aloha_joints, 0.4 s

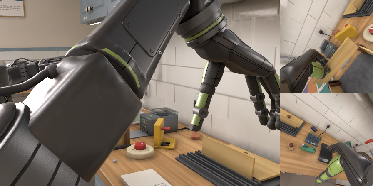R joints 104 84 -65 113 -98 98 -141, 394 -424 293, -1 0 -100, 97 -26 -1, 96, tips 15 -12 123, 21 106 124, 4 106 125, -13 107 122, -28 104 102. L joints 91 73 -80 110 61 -69 22, 517 380 169, 13 30 -94, -97 22 -7, 0, tips 15 -39 124, 21 -54 126, 4 -53 125, -13 -50 121, -27 -52 108. Torso joints 438. Base. Camera 91 -719 406, 44 88 -17, 89 -45 -1
[1.586, 1.281, -1.400, 1.924, 1.069, -1.206, 0.384, 0.00, 0.015, -0.039, 0.124, 0.021, -0.054, 0.126, 0.004, -0.053, 0.125, -0.013, -0.050, 0.121, -0.027, -0.052, 0.108, 1.818, 1.473, -1.130, 1.977, -1.716, 1.717, -2.453, 1.00, 0.015, -0.012, 0.123, 0.021, 0.106, 0.124, 0.004, 0.106, 0.125, -0.013, 0.107, 0.122, -0.028, 0.104, 0.102, 0.438, 0.000, 0.000, 0.000]

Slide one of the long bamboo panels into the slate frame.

[1.578, 1.290, -1.401, 1.916, 1.072, -1.192, 0.371, 0.00, 0.015, -0.069, 0.109, 0.019, -0.030, 0.114, 0.004, -0.047, 0.122, -0.012, -0.045, 0.119, -0.027, -0.052, 0.108, 1.817, 1.473, -1.130, 1.976, -1.716, 1.717, -2.453, 1.00, 0.015, -0.012, 0.123, 0.021, 0.106, 0.124, 0.004, 0.106, 0.125, -0.013, 0.107, 0.122, -0.028, 0.104, 0.102, 0.438, 0.000, 0.000, 0.000]
